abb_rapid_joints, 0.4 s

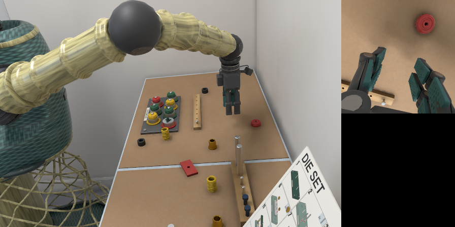R joints 119 31 48 94 -64 -65 58, 802 -163 74, -1 0 -100, -19 -98 0, 54. Torso joints 532. Base. Camera 447 -1187 676, 10 87 -49, 97 -19 -13
MoveAbsJ [118.9,31.1,47.8,93.9,-64.1,-64.8,58.3], vmax, fine, tool0;
g_MoveTo 54.1;
Set_torso [532.5];
Set_base [0.0,0.0,0.0];

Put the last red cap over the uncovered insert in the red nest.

MoveAbsJ [114.4,29.9,47.6,82.6,-62.8,-65.5,48.9], vmax, fine, tool0;
